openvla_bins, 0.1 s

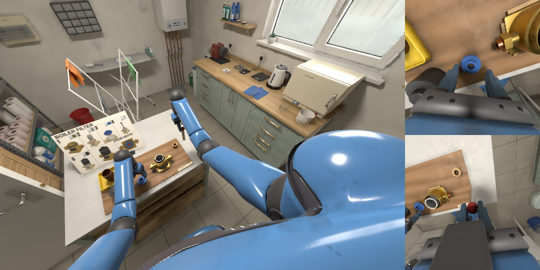R -127 -43 847, 0 65 76, 87 -38 32, 25. L -386 250 828, 0 64 77, 100 -2 1, 60. Base. Camera 874, 0 -65 -76

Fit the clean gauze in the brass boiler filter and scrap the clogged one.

128 128 128 128 128 128 1 127 131 131 128 126 126 162 128 128 128
